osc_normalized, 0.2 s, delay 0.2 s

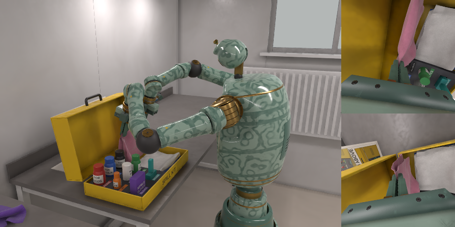R 530 116 189, 33 0 -94, -94 -1 -33, 4. L 530 276 186, 32 0 -95, -95 -3 -32, 4. Base. Camera -210 1314 667, 42 -86 -30, -90 -43 -1

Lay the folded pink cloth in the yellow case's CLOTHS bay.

[-0.086, 0.001, -0.035, 0.000, 0.006, 0.000, 1.00, -0.084, 0.001, -0.033, 0.000, 0.000, 0.000, 0.90, 0.000, 0.000, 0.000]
